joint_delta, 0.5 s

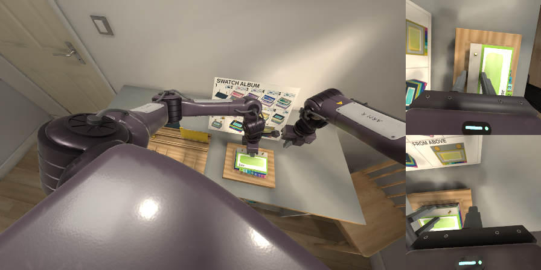R joints 92 1 -126 54 -61 21 121, 595 -58 153, 1 0 -100, 45 -89 0, 0. L joints 51 26 -68 80 -69 -28 64, 508 49 94, 11 -24 -97, -89 -45 1, 34. Torso joints 856. Base. Head 39 58. Camera 111 44 752, 41 33 -85, 62 -78 0

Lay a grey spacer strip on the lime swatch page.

R500500500500500499501500 L510558522589445514556497 B500500500
